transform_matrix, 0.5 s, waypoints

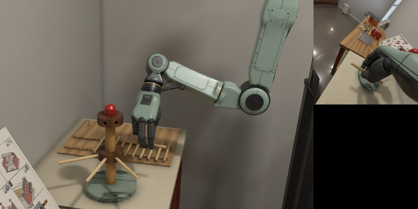R 442 133 148, -1 4 -100, 12 99 4, 4, tips 20 45 148, 31 68 150, 8 68 149, -14 52 67. Camera 246 1213 712, 15 -92 -36, -98 -17 3
matrix: -0.992 0.124 -0.013 0.442 0.123 0.992 0.038 0.133 0.018 0.036 -0.999 0.148; gripper: 0.004; thumb: 0.020 0.045 0.148; index: 0.031 0.068 0.150; middle: 0.008 0.068 0.149; ring: -0.014 0.052 0.067

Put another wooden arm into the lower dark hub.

matrix: -0.995 -0.100 -0.021 0.416 -0.101 0.993 0.064 0.187 0.014 0.066 -0.998 0.138; gripper: 0.000; thumb: 0.022 0.061 0.142; index: 0.029 0.058 0.146; middle: 0.007 0.061 0.146
